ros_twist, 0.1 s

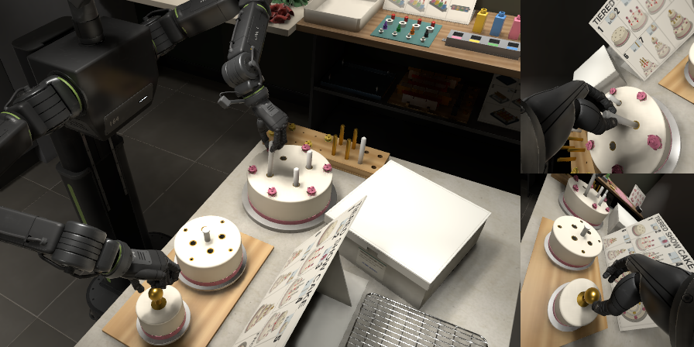R 501 -383 1057, 0 0 -100, 61 79 0, 44, tips 13 11 104, 20 67 105, 5 68 105, -8 34 56, -18 32 50. L 526 61 1094, 0 -1 -100, -99 12 0, 6, tips 13 -29 104, 21 -46 105, 6 -49 106, -9 -36 47, -19 -35 43. Base. Camera 949 -733 1811, -37 64 -67, 88 48 -2

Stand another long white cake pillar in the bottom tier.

right_twist: {linear: {x: 0.000, y: 0.000, z: 0.000}, angular: {x: 0.00, y: 0.00, z: 0.00}}
right_gripper: {position: 0.044}
right_thumb: {thumb_x: 0.000, thumb_y: 0.000, thumb_z: 0.000}
right_index: {index_x: 0.000, index_y: 0.000, index_z: 0.000}
right_middle: {middle_x: 0.000, middle_y: 0.000, middle_z: 0.000}
right_ring: {ring_x: 0.000, ring_y: 0.000, ring_z: 0.000}
right_little: {little_x: 0.000, little_y: 0.000, little_z: 0.000}
left_twist: {linear: {x: -0.010, y: -0.031, z: -0.056}, angular: {x: 0.00, y: 0.00, z: 0.00}}
left_gripper: {position: 0.000}
left_thumb: {thumb_x: 0.000, thumb_y: 0.000, thumb_z: 0.000}
left_index: {index_x: 0.000, index_y: 0.000, index_z: 0.000}
left_middle: {middle_x: 0.000, middle_y: 0.000, middle_z: 0.000}
left_ring: {ring_x: 0.000, ring_y: 0.000, ring_z: 0.000}
left_little: {little_x: 0.000, little_y: 0.000, little_z: 0.000}
cmd_vel: {linear: {x: 0.000, y: 0.000}, angular: {z: 0.00}}
